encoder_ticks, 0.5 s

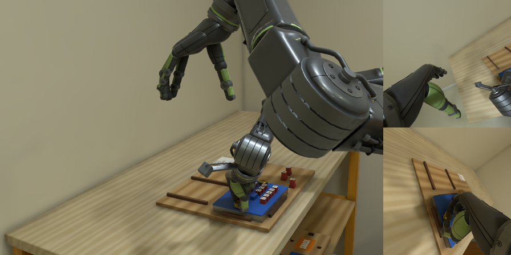R joints 84 -11 -102 76 65 -115 140, 441 46 38, -2 -14 -99, 57 -82 10, 10, tips 14 29 106, 17 65 109, 6 44 66, -9 41 59, -21 40 53. L joints 116 57 -73 109 -93 100 -130, 443 255 369, 0 0 -100, -100 0 0, 96, tips 15 12 123, 21 -106 124, 4 -106 125, -13 -107 122, -28 -104 102. Torso joints 422. Base. Camera 147 936 515, 40 -87 -27, -91 -41 -5
3009,1920,882,2917,2790,738,3636,10,14,29,106,17,65,109,6,44,66,-9,41,59,-21,40,53,3368,2701,1221,3287,989,3181,572,96,15,12,123,21,-106,124,4,-106,125,-13,-107,122,-28,-104,102,422,0,0,2048

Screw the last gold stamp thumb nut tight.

3011,2101,902,3196,2595,967,3183,17,15,25,106,17,69,109,6,44,68,-9,40,60,-21,40,54,3369,2702,1222,3288,991,3182,572,96,15,12,123,21,-106,124,4,-106,125,-13,-107,122,-28,-104,102,421,0,0,2048
